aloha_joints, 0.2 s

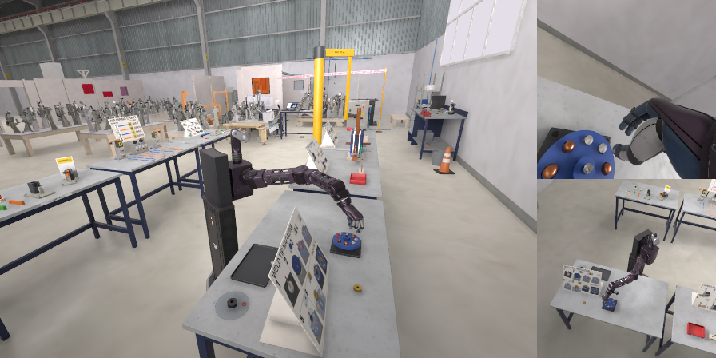R joints 113 54 81 47 -93 -57 -22, 217 -787 126, 0 0 -100, 12 -99 0, 21, tips 13 23 104, 20 56 106, 5 57 106, -9 34 55, -18 33 50. Torso joints 562. Base. Camera -635 -1390 743, 52 78 -35, 82 -56 -4
[1.971, 0.936, 1.422, 0.816, -1.625, -0.991, -0.392, 0.26, 0.013, 0.023, 0.104, 0.020, 0.056, 0.106, 0.005, 0.057, 0.106, -0.009, 0.034, 0.055, -0.018, 0.033, 0.050, 0.562, 0.000, 0.000, 0.000]

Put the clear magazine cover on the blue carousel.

[1.972, 0.934, 1.422, 0.821, -1.624, -0.991, -0.396, 0.26, 0.013, 0.023, 0.104, 0.020, 0.057, 0.106, 0.004, 0.057, 0.105, -0.009, 0.034, 0.055, -0.017, 0.033, 0.050, 0.562, -0.012, 0.003, 0.017]
